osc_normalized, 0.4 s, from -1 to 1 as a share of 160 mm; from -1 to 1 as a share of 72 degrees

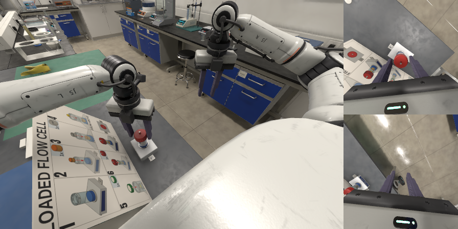R 390 -419 982, 0 0 -100, -63 -78 0, 41. L 421 -110 906, 0 0 -100, -71 -71 0, 62. Base. Camera 134 -47 1309, 54 -40 -74, -60 -80 0

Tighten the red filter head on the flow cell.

[0.000, 0.000, 0.000, 0.000, 0.000, 0.000, 0.36, -0.009, 0.009, 0.187, 0.000, 0.000, 0.000, -0.17, 0.000, 0.000, 0.000]
